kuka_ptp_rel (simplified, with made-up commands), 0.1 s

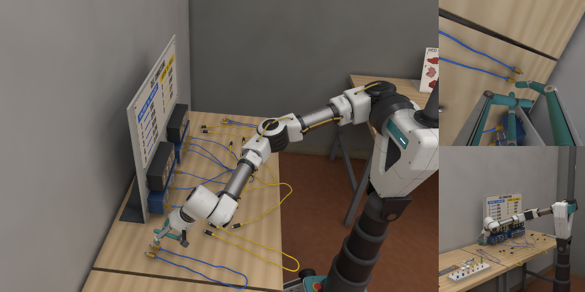R joints 73 -2 -94 55 47 -76 89, 782 43 64, 46 -19 -87, 80 -34 50, 35, tips 0 41 169, 13 8 200, -14 7 199. Torso joints 449. Base. Camera 662 789 1052, -7 -79 -61, -100 7 3

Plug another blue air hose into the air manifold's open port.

PTP_REL {A1 -0.37, A2 -0.15, A3 -0.22, A4 -0.50, A5 -0.18, A6 0.51, A7 0.02}
GRIP(34.8)
